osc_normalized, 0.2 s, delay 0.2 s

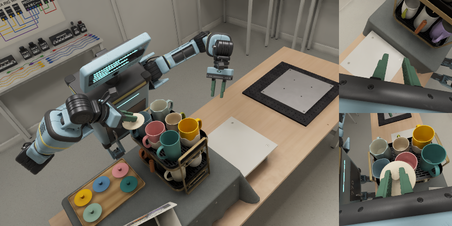R 439 -106 613, 1 70 -72, 100 -2 -1, 17. L 477 308 453, 24 -52 -82, -91 -42 0, 31. Base. Camera 1081 -349 1237, -61 38 -69, 65 74 -16

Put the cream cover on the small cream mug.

[0.063, 0.318, -0.076, 0.007, -0.002, -0.081, 1.00, 0.000, 0.000, 0.000, 0.000, 0.000, 0.000, 0.43, 0.000, 0.000, 0.000]
